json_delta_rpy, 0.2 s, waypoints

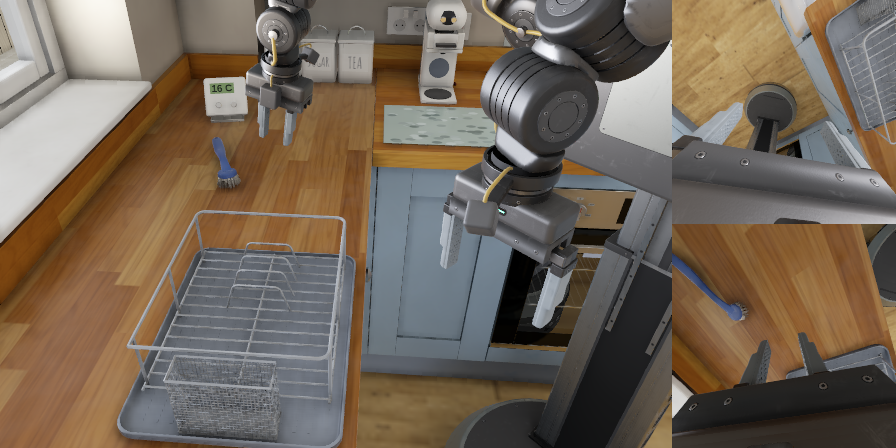R 356 -594 168, 3 -17 -98, -47 87 -17, 39. L 456 -39 229, 0 0 -100, 0 -100 0, 110. Camera 863 176 613, -53 -62 -58, -76 65 0

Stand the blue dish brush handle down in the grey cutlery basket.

{"right": {"position": {"x": -5.3, "y": -59.5, "z": -21.5}, "rotation": {"roll": -4.2, "pitch": 0.1, "yaw": 10.5}}, "left": {"position": {"x": -0.5, "y": -0.1, "z": 0.3}}}
